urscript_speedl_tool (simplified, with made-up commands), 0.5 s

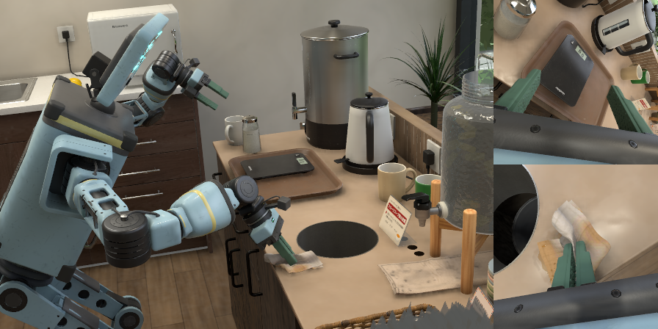R 49 796 1451, 55 83 -11, -20 0 -98, 4. L -135 579 2157, 78 63 -2, 43 -56 -71, 90. Camera 1665, -3 35 94, 100 8 0

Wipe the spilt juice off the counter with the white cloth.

right: speedl(in_tool([0.037, -0.018, 0.029, 0.00, 0.00, 0.00]), a=5)
right: rq_move(243)
left: speedl(in_tool([0.000, 0.000, 0.000, 0.00, 0.00, 0.00]), a=5)
left: rq_move(47)
